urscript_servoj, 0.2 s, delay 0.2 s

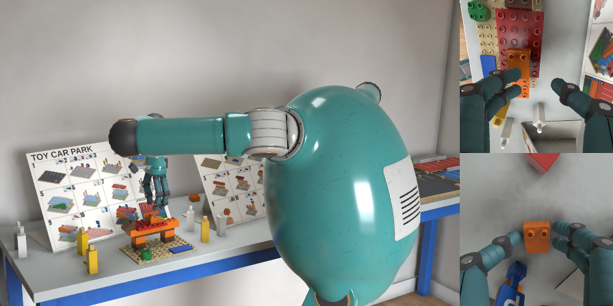R joints 47 92 -63 82 100 -58 -113, 390 -578 23, -1 1 -100, -40 92 1, 39, tips 0 -28 146, 12 28 147, -12 27 147. L joints 88 52 -72 97 -96 85 47, 493 135 128, 1 0 -100, 95 -31 1, 36, tips 0 27 145, 12 -26 146, -12 -26 147. Torso joints 455. Base. Camera -663 1362 714, 57 -79 -25, -81 -59 3
servoj([0.8132, 1.6023, -1.0993, 1.4233, 1.7414, -1.0089, -1.9766]) # right
rq_move(177) # right
set_thumb([0.000, -0.028, 0.146]) # right
set_index([0.012, 0.028, 0.147]) # right
set_middle([-0.012, 0.027, 0.147]) # right
servoj([1.5333, 0.8998, -1.2607, 1.7005, -1.6764, 1.4763, 0.8150]) # left
rq_move(183) # left
set_thumb([0.000, 0.027, 0.145]) # left
set_index([0.012, -0.026, 0.146]) # left
set_middle([-0.012, -0.026, 0.147]) # left
set_torso([0.455])
set_base([0.000, 0.000, 0.0000])

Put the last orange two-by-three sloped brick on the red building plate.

servoj([0.8110, 1.5967, -1.1009, 1.4217, 1.7360, -1.0037, -1.9735]) # right
rq_move(227) # right
set_thumb([0.000, -0.021, 0.146]) # right
set_index([0.012, 0.021, 0.147]) # right
set_middle([-0.012, 0.020, 0.147]) # right
servoj([1.5326, 0.8988, -1.2613, 1.6992, -1.6766, 1.4759, 0.8144]) # left
rq_move(181) # left
set_thumb([0.000, 0.028, 0.145]) # left
set_base([0.000, 0.000, -0.0005])
